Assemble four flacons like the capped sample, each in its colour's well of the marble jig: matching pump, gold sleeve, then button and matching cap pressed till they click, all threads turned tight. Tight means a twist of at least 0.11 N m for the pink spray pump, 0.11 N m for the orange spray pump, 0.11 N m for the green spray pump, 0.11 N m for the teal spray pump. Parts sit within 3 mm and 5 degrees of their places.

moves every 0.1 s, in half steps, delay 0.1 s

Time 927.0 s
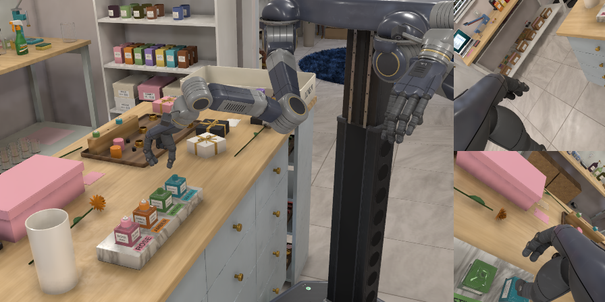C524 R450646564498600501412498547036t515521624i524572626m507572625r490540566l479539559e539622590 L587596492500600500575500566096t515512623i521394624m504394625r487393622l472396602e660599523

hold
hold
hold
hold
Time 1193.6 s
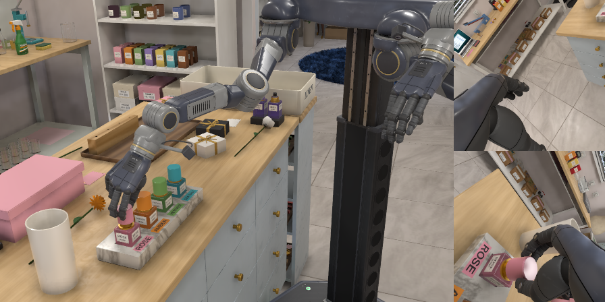C524 R434651512469594512462500407029t516523624i525567625m507568625r490543556l478542551e511603587 L587596493500600500575500566096t515512623i521394624m504394625r487393622l472396602e660599523

R504524506i496476491
R506530506i495475491m500479491
R510536508500500498500
R510548508
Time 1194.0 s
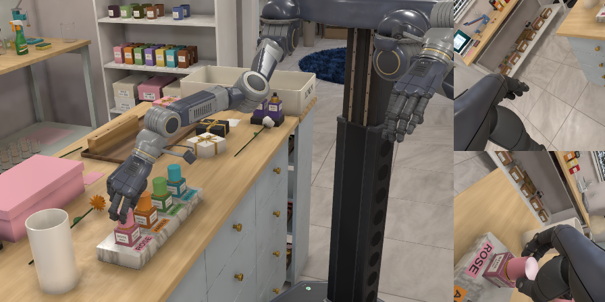C524 R434654512468594511462498408028t515524624i524568625m505568625r490543556l478542551e511604587 L588596493500600500575500566096t515512623i521394624m504394625r487393622l472396602e660599523

R510552510t506543480i497476491m501478490
R510556510
hold
R510552510
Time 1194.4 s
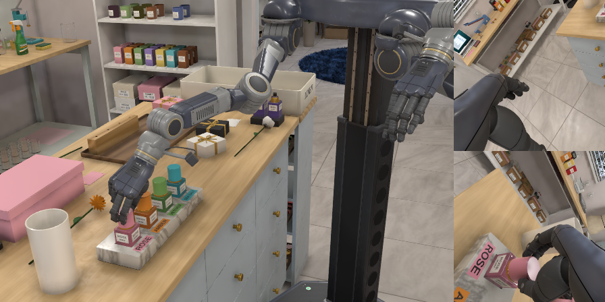C524 R434655512467594510461496408029t512524624i522568625m506569625r490543556l478542551e512606588 L588596493500600500575500566096t515512623i521394624m504394625r487393622l472396602e660599523

R506534508
R500516506
R498502506
R498490504
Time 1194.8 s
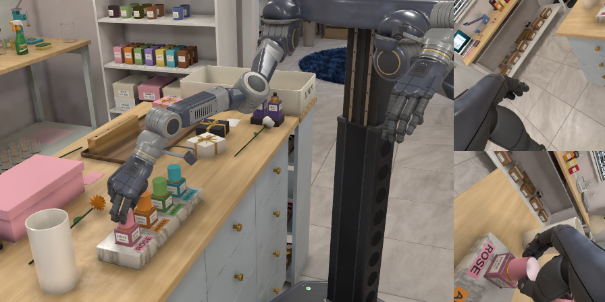C524 R434655512469594511462498408029t512524624i523567625m507569625r490543556l478542551e511605588 L587596493500600500575500566096t515512623i521394624m504394625r487393622l472396602e660599523

R498484504
R500482506
R502484506
hold
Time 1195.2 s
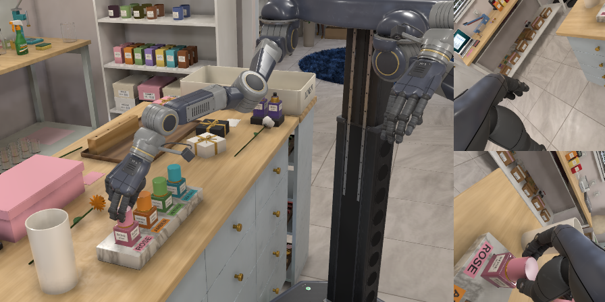C524 R434653512470595512462500407029t514524624i523568625m507568625r490543556l478542551e511604587 L587596492500600500575500566096t515512623i521394624m504394625r487393622l472396602e660599523

Rt505544480i498477492m498478490
hold
R500496504
hold
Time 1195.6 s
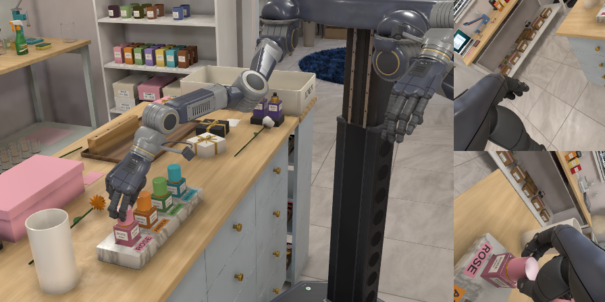C524 R434652512470595512462500407029t513524624i525567625m505568625r490543556l478542551e511603587 L587596492500600500575500566096t515512623i521394624m504394625r487393622l472396602e660599523

Rt505538485i496480494m500481492
R502504506t502517496i498492498m500492497
R502512506t500499500i500501500m500501500
R502510504t500498500i501502500m500502500
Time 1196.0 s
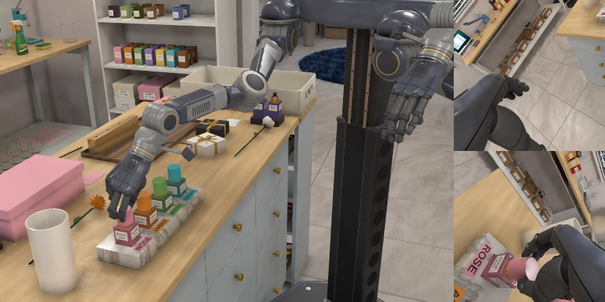C524 R434653512470595512462500407030t513523624i524568625m505569625r490543556l478542551e511604587 L587596493500600500575500566096t515512623i521394624m504394625r487393622l472396602e660599523

Rt500498500i501503500m500503500
R500496506t500497500i500504500m500504500
R502490506t501491500i500510500m500509500r500499504l500499503
R502470504t502482499i499517500m501517500e504482492
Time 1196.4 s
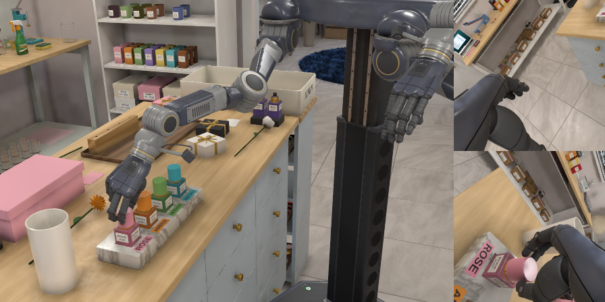C524 R433654512470595512462500407038t513519624i525572625m505573625r490543556l478542551e510604587 L587596493500600500575500566096t515512623i521394624m504394625r487393622l472396602e660599523

R502448502t502484500i499516500m501515500r500498507l501498506
R506422506t501491500i499510500
R512406512r500500504l500500503
R531406527t500501500r500500502l500500502
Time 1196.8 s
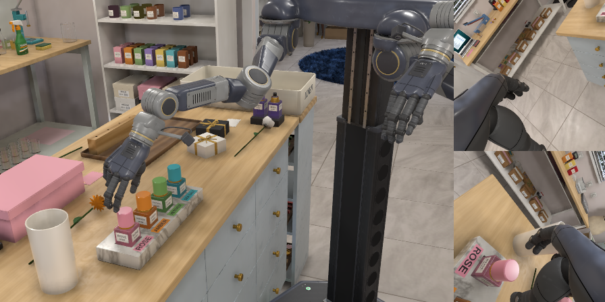C524 R435638513470595512462499407071t515503624i524589626m506589626r490541563l478539557e514598584 L587596492500600500575500566096t515512623i521394624m504394625r487393622l472396602e660599523

R555420543r500500502
R571450553e584520486
R573478555r500500502l501500501e584528496
R559504547r500499501
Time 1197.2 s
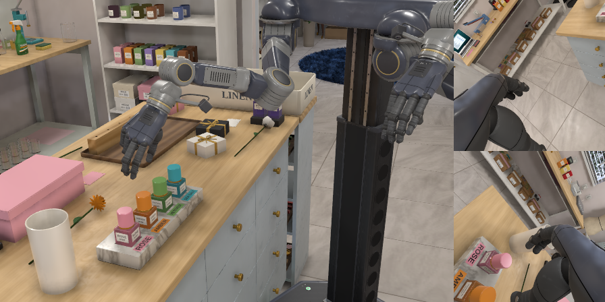C524 R447626521469595511462499407070t515504624i524589626m506589626r490541565l478539558e528601581 L587596493500600500575500566096t515512623i521394624m504394625r487393622l472396602e660599523

R539516533
R520516518
hold
hold
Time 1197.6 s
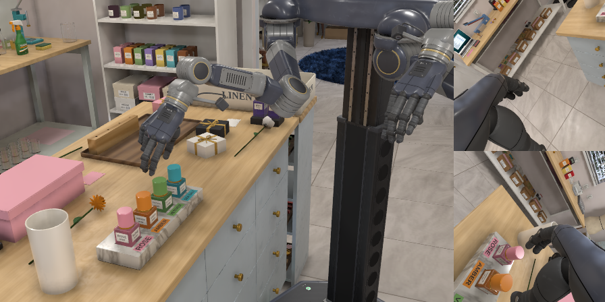C524 R454628527469595512462499407070t515504624i524589626m506589626r490540566l479539559e538607583 L587596493500600500575500566096t515512623i521394624m504394625r487393622l472396602e660599523

hold
R502498504
hold
hold
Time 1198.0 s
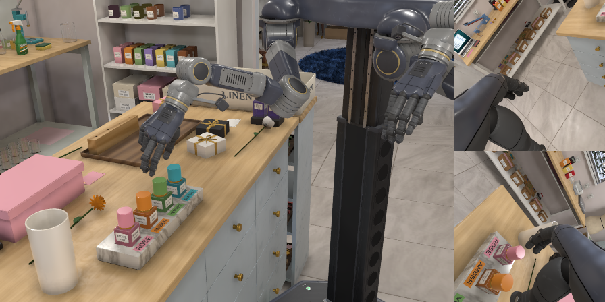C524 R454628527470595512462500407070t515504624i524589626m506589626r490540566l479539559e538607583 L587596493500600500575500566096t515512623i521394624m504394625r487393622l472396602e660599523

hold
hold
hold
hold
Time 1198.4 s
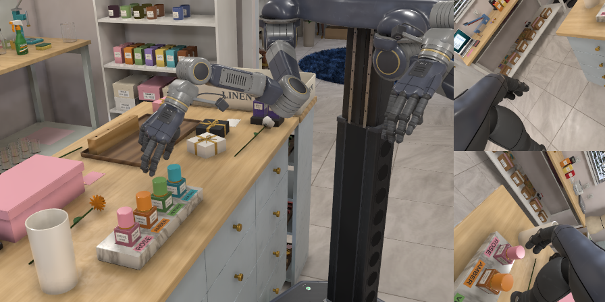C524 R454628527470595512462500407070t515504624i524589626m506589625r490540566l479539559e538607583 L587596493500600500575500566096t515512623i521394624m504394625r487393622l472396602e660599523

hold
hold
hold
hold
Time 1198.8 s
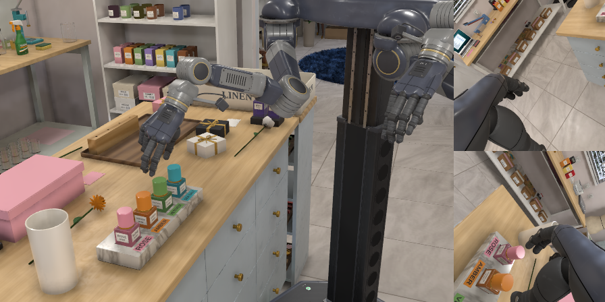C524 R454628527470595512462500407070t515504624i524589626m506589625r490540566l479539559e538607583 L587596493500600500575500566096t515512623i521394624m504394625r487393622l472396602e660599523

done
